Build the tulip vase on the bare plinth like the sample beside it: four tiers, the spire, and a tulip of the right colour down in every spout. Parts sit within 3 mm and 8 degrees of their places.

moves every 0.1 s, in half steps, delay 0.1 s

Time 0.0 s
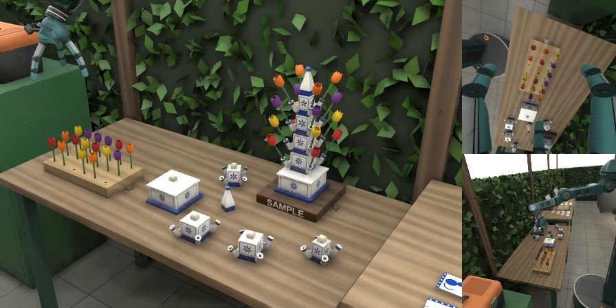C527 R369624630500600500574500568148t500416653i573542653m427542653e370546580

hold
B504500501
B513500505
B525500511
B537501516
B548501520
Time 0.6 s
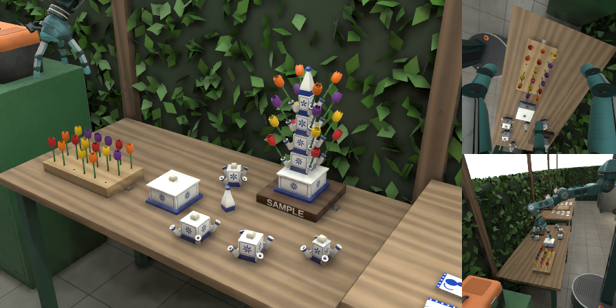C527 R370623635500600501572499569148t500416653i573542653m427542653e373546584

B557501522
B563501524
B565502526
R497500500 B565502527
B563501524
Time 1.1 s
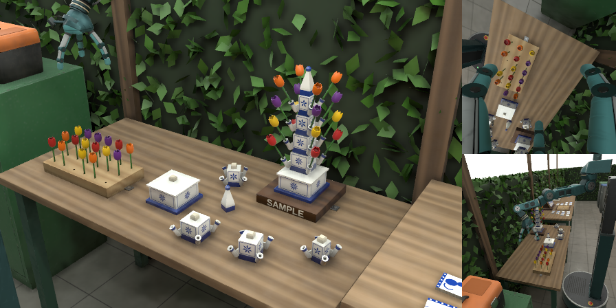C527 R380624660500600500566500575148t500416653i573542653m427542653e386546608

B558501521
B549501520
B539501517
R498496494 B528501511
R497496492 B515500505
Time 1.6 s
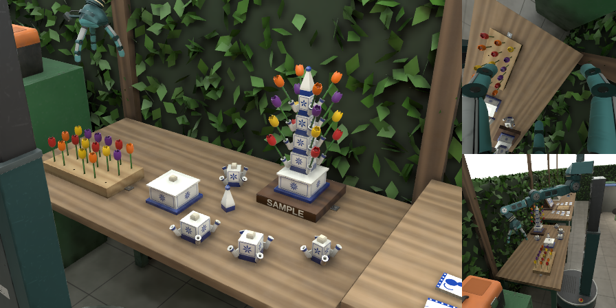C527 R386624682500600500560500580148t500416653i573542653m427542653e396546631

hold
hold
hold
hold
hold
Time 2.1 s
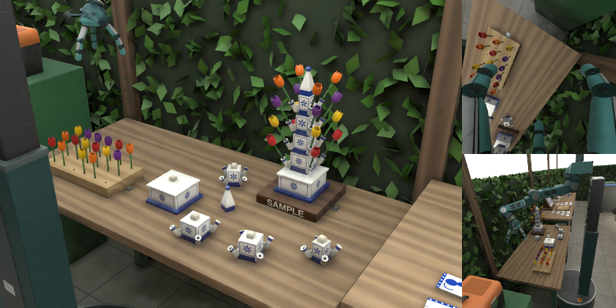C527 R386623682500600500560500580148t500416653i573542653m427542653e397545634

hold
R501500502
hold
hold
hold
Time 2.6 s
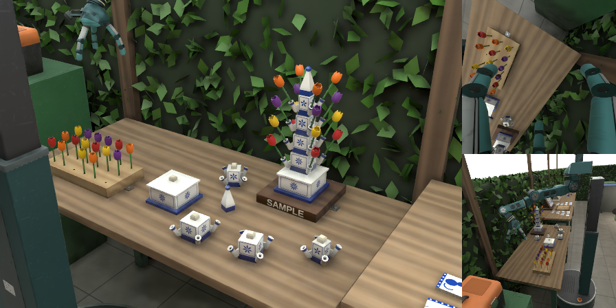C527 R386624683500600500560500580148t500416653i573542653m427542653e397546634

R508510497500498500500t500503500i498499500m502499500
R517524493499494503500t500508500i493496500m507496500
R534544486499488503500t500512500i490494500m510494500
R549562476499482503500t500510500i490494500m510494500
R566578465499476503500t500508500i491495500m509495500
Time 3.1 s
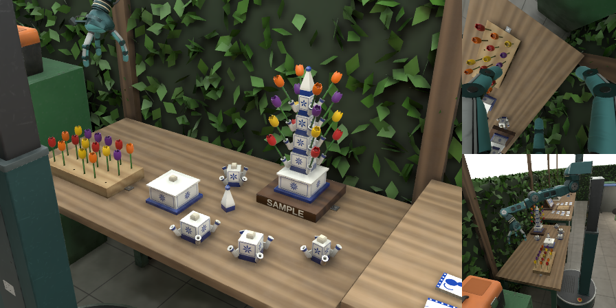C527 R391630681499600500555501584132t500426653i564537653m436537653e399549634

R576590455501472504500t500505500i491495500m509495500
R580594450501470504500t500505500i491495500m509495500
R582590446501468504500t500506500i491495500m509495500
R561564458501476504500t500507500i491495500m509495500
R527528479t500508500i490494500m510494500
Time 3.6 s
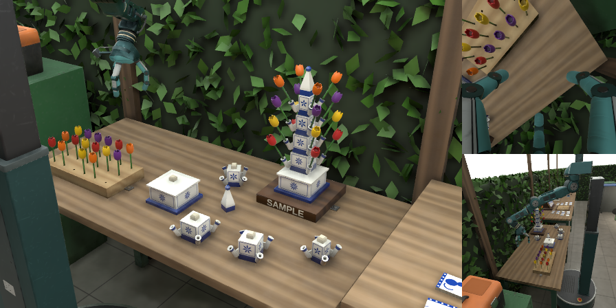C527 R411654668494600499531503595105t500436653i551529653m449529653e410562630

R503504498500498500500t500508500i496498500m504498500
Rt500508500i496498500m504498500
R497500499t500508500i497498500m503498500
Rt500498500i499499500m501499500
Rt500505499i488493498m512493498
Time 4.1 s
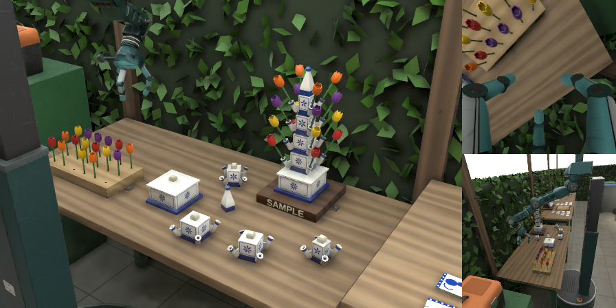C527 R412655667493600499528503596085t500448653i543525653m457525653e412565628

Rt500503500i499499500m501499500
hold
Rt500502500
R503502501
R511506502504498502500
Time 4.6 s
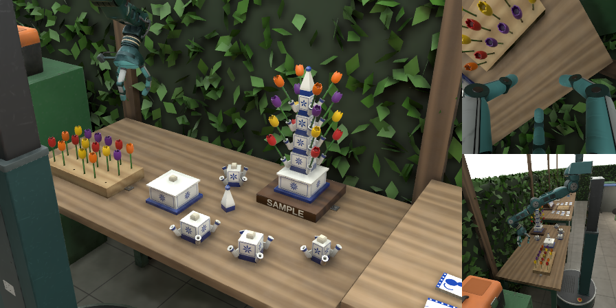C527 R413655667494600499528503596080t500451653i541524653m459524653e412565629

R525512505508496504500
R537516509511492505500
R549524505513490505500
R560528503517490508500e537540472
R572530499520488508500e540544463
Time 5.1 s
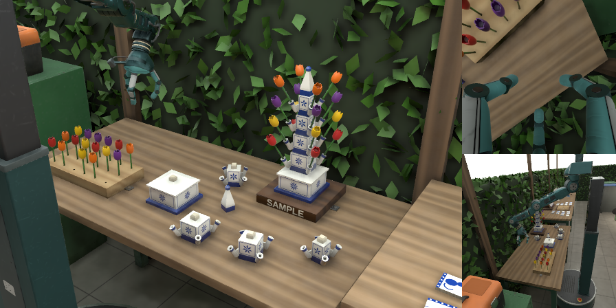C527 R421660668489599507523495597080t500451652i542524653m459524653e416571625

R581532491522484507500e541556453
R587530482522482504500e539562444
R590530468524480503500e537566436
R591528455523480501500e534568429
R589524442522478500500e528568423
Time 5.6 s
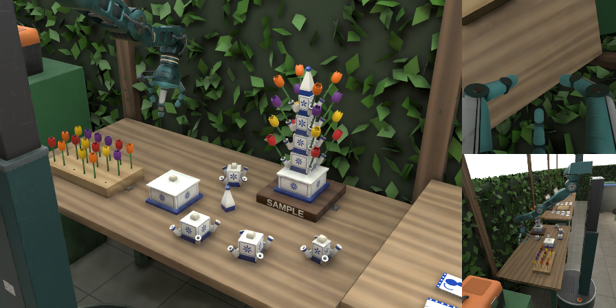C527 R444668664481595525508476597080t500451652i542524653m459524653e427585613

R584522431521476495500e520566419
R576518419518476495500e510562416
R567514411515478494500
R558510405512478492500
R547506402510478490500
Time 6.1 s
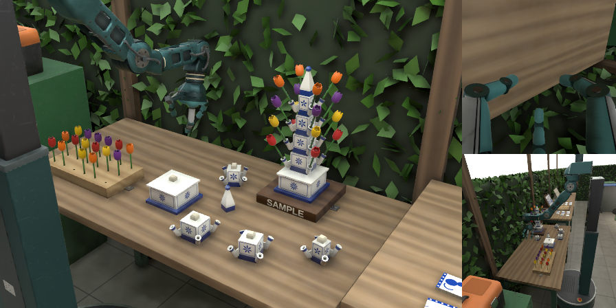C527 R464672643477590536487461591080t500451652i542524653m458524653e432602591

R536502403508480490500
R525500405503482491500
R518498413502484492500
R511498424500486493500
R508496437499488496500
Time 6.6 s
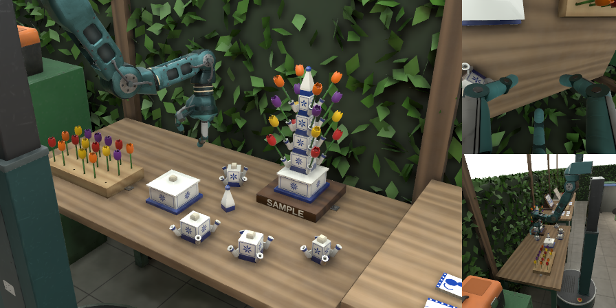C527 R472672618478590537468458585080t500451652i542524653m458524653e428613573

R503496452498490497500
R502498467498494497500
R500500483
R500500493
hold
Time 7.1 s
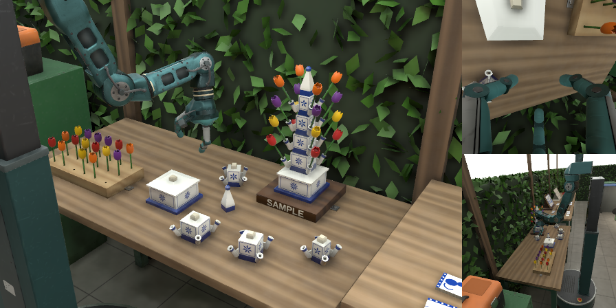C527 R473672609478591534462460583080t500451652i542524653m458524653e424616567

hold
R500500500
R502504492502498499500
R506508477501494497500
R511516456501490494500
R517524435500486493500
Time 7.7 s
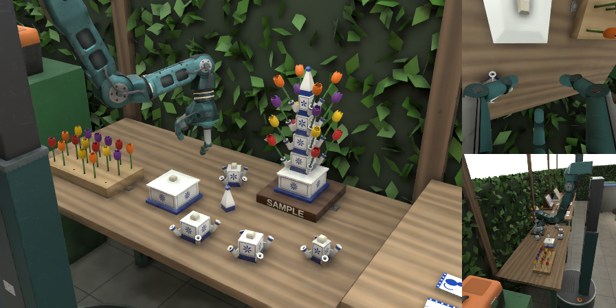C527 R474673605479592534459460582080t500451652i542524653m458524653e423616565

R520530412499482488500
R520530394497480485500
R515528383495478482500
R512524378492476481500
R504520378488474482500
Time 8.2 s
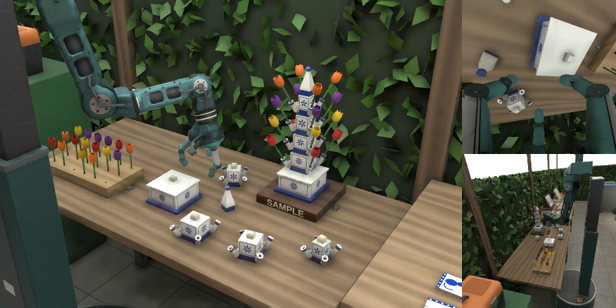C527 R479681579484594529441467573080t500451652i542524653m458524653e416619555

R500514379483476482500
R493508379480476482500
R489504384478476481500
R487502395477480484500
R486504412479484487500
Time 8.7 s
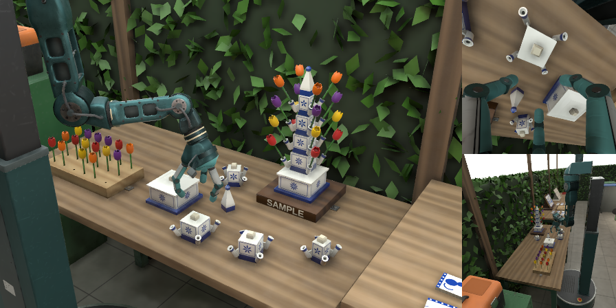C527 R478683546495599511422489561080t500451652i542524653m458524653e402621549

R490510439484490491500
R494518463488494493500
R498518482
R498514494497498499500
hold
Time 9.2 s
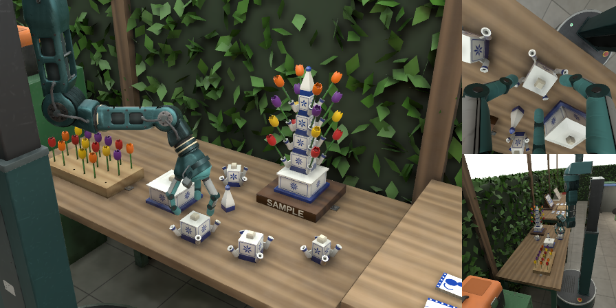C527 R476687534500600500417500556080t500451652i542524653m458524653e396622549

R501502502
hold
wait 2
R498508501
R497516499500502500500
R497530499
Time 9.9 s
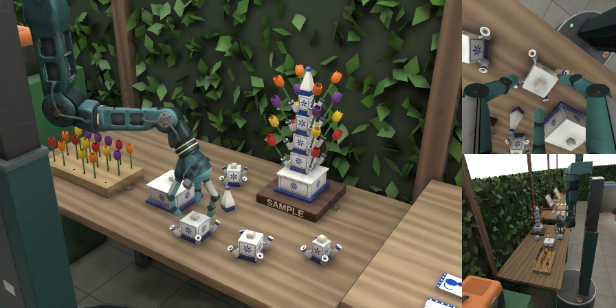C527 R476688534500600500417500556080t500451652i542524653m458524653e396622549

R497538499
R500536500
R500530500
R500520500
R500512500
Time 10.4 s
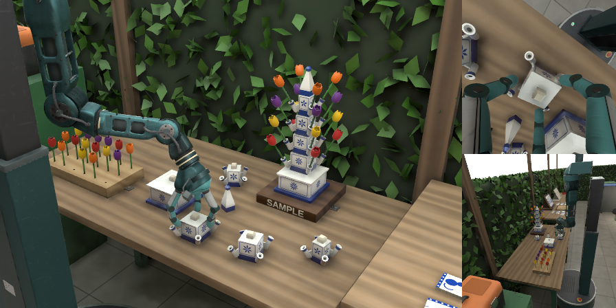C527 R476696534500600500417500556080t500451652i542524653m458524653e397622549

hold
hold
R500500500
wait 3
Rt500505500i495497500m505497500
hold
Rt500505500
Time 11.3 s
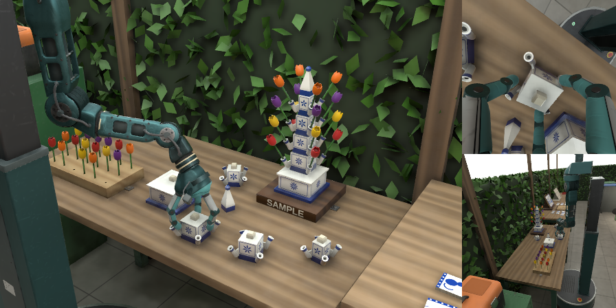C527 R476698534500600500417500556075t500454652i540523653m460523653e398622549

Rt500505500i495497500m505497500
Rt500505500i495497500m505497500
Rt500505500i499500500m505497500
Rt500505500m500500499
Rt500505500m500500499
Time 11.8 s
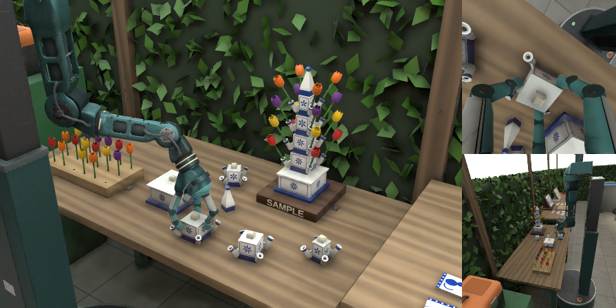C527 R476698534500600500417500556065t500461653i537521653m465520653e398622549

Rt500505500
Rt500502499i496498499m504498499
Rt500506498i488493497m512493497
Rt500511496i481490494m519489494
R500494500t500513496i480489494m520489494
R500482500
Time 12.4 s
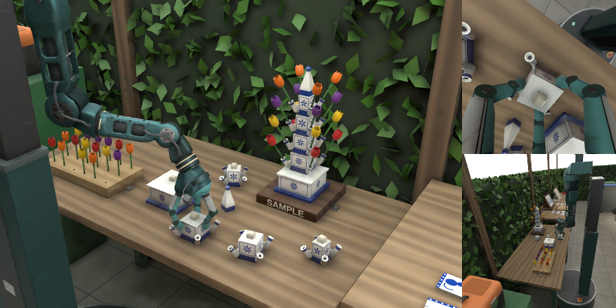C527 R476698534500600500417500556060t500466652i535520652m466520652e398622549

R497466507498500501500
R492452517
R487442541498502504500
R480440570498502508500
R478444592498502508500
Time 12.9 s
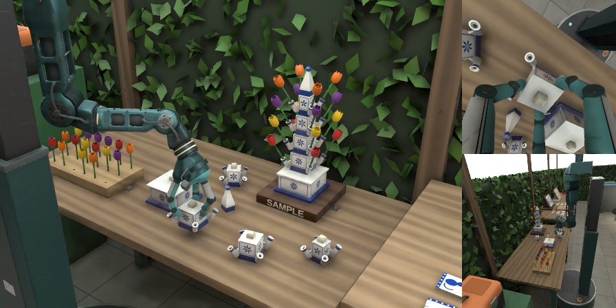C527 R474689538499600499418500557059t500467652i535520652m466520652e395622549

R474452607502502506500
R466456610504500502500
R454456606506500498500i480490494m519490494
R449462595504502495500i480490494m519490494
R450472583503502493500i480490494m520490494
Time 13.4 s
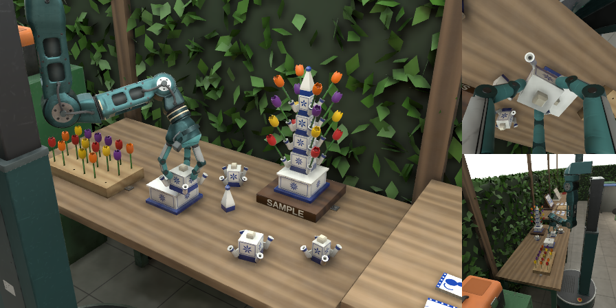C527 R465675565496600500418497558059t500467652i535520652m466520652e394621547

R461488568i480490494m520490494
R477504547499500498500i480490494m520490494
R489512530i480491494m520490494
R496514512i480491494m520490494
R499510503i480491494m520490494
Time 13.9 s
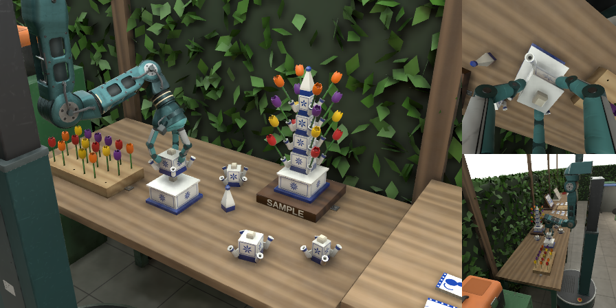C527 R457673581500600499419501558059t500467652i535520652m466520652e395621546

Ri480491494m520490494
Ri480491494m520491494
Ri480491494m520491494
Ri480491494m520491494
Ri480491494m520491494
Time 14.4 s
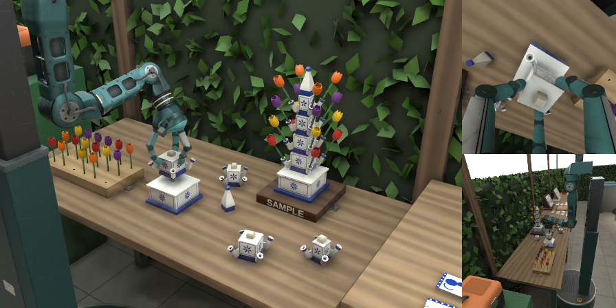C527 R457675581500600500419500558059t500467652i535520652m466520652e395621546

Ri480491494m520491494
Ri479491494m520491494
Ri479491494m520491494
R500504500i479492494m520491494
R499512498500498500500i479492494m520491494
R499518498i479492494m520491494
R499522498i479492494m520491494
R499522498i479492494m520491494
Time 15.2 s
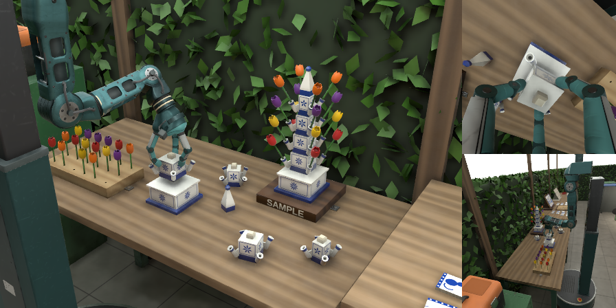C527 R457677581500600500418500558059t500467652i535520652m466520652e394621546

R499516498i479492494m520491494
R500508500i479492494m520491494
Ri479492494m520491494
R500500500i479492494m520492494
Ri479492494m520492494
Ri479493494m520492494
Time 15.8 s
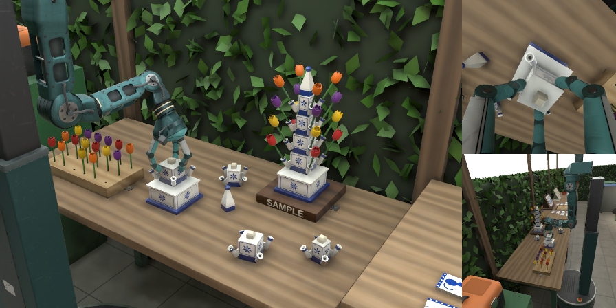C527 R457681581500600500418500558059t500467652i535520652m466520652e394621545

Ri479493494m520492494
Ri479493494m521492494
Ri479493494m521492494
Ri479493494m521492494
R500502500t500506499i489496498m511496498
Rt500501500i499500500m501500500
Rt500499500i501500500m499500500
Rt500498500i501501500m499501500
Rt500498500i501501500m499501500
Rt500497500i502501500m498501500
Rt500489500i507504500m492504500
Rt500489500i507504500
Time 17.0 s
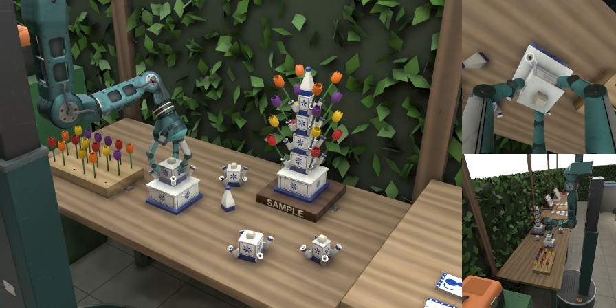C527 R457681581500600500418500558066t500463652i538522653m463521652e394621545

Ri504502500m496503500
Rt500496500i500500499
R500494500i498499500
R500482500
R502470499
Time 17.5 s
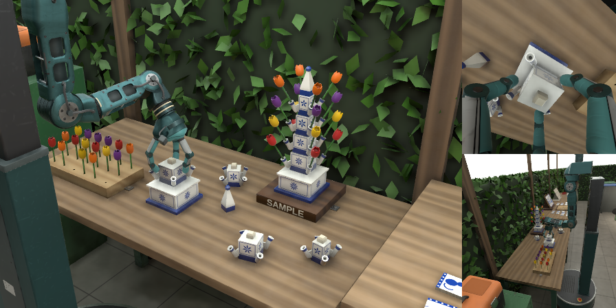C527 R457680581500600500418500558081t500452652i542524652m458525652e394621545

R507458495500498500500
R523460487
R544478472496498501500
R568496454492496503500
R586508439492494503500
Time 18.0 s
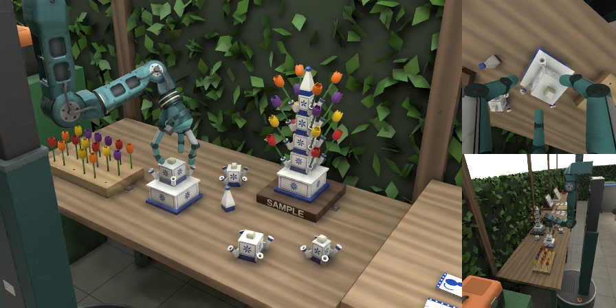C527 R463672576499600498417501556080t500452652i541524653m458525652e396622547

R593514427494494502500
R591518416493492500500
R588522409493492500500
R583522405493490500500
R576522402493490497500
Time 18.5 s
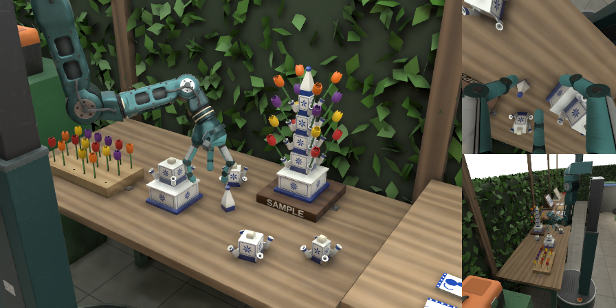C527 R487677555497600492414501551080t500452652i541524653m458525652e408621552

R573520397495490496500
R569518395495488493500
R566516395495488493500
R557516398494490492500
R549514409494492492500
